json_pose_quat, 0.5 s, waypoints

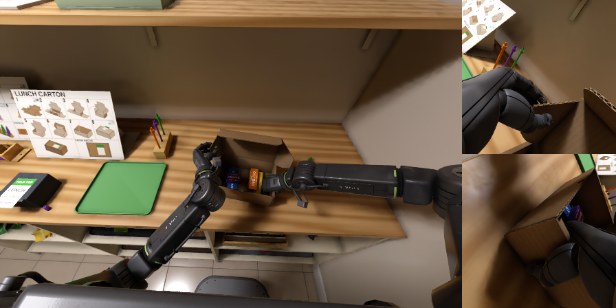R 456 -139 17, 25 -17 -95, 9 98 -15, 3, tips 15 32 102, 18 48 104, 4 47 104, -10 46 101, -23 47 92. L 523 89 195, 88 -40 -26, -42 -91 0, 14, tips 13 -26 105, 17 -52 106, 3 -53 105, -10 -51 102, -23 -54 92. Base. Head 3 50. Camera 128 4 633, 64 3 -77, 5 -100 0
{"right": {"position": [0.456, -0.139, 0.017], "rotation": [0.129, 0.034, 0.988, -0.082], "gripper": 0.003, "thumb": [0.015, 0.032, 0.102], "index": [0.018, 0.048, 0.104], "middle": [0.004, 0.047, 0.104], "ring": [-0.010, 0.046, 0.101], "little": [-0.023, 0.047, 0.092]}, "left": {"position": [0.523, 0.089, 0.195], "rotation": [0.129, 0.775, -0.170, 0.595], "gripper": 0.014, "thumb": [0.013, -0.026, 0.105], "index": [0.017, -0.052, 0.106], "middle": [0.003, -0.053, 0.105], "ring": [-0.010, -0.051, 0.102], "little": [-0.023, -0.054, 0.092]}, "base": [0.000, 0.000, 0.000], "head": [0.053, 0.872]}

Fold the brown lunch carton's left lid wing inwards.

{"right": {"position": [0.456, -0.141, 0.009], "rotation": [0.128, 0.034, 0.987, -0.087], "gripper": 0.000, "thumb": [0.019, 0.067, 0.078], "index": [0.016, 0.026, 0.093], "middle": [0.004, 0.038, 0.099], "ring": [-0.010, 0.041, 0.099]}, "left": {"position": [0.520, 0.067, 0.194], "index": [0.018, -0.051, 0.105], "ring": [-0.011, -0.049, 0.101]}}
